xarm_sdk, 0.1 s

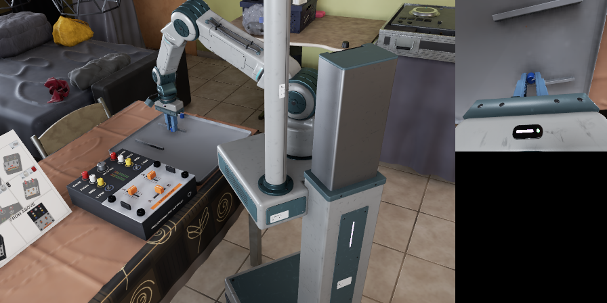R 585 261 36, 0 0 -100, 85 52 0, 16. Base. Camera -800 528 842, 78 -28 -56, -37 -93 -6
arm.set_servo_cartesian([585.3, 260.6, 36.2, 179.8, -0.1, 121.5])
arm.set_gripper_position(127)
base.move(0.0, 0.0, 0.0)

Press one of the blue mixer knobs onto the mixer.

arm.set_servo_cartesian([562.3, 276.0, 59.0, 179.8, -0.1, 120.0])
arm.set_gripper_position(3)
base.move(0.0, 0.1, 0.0)
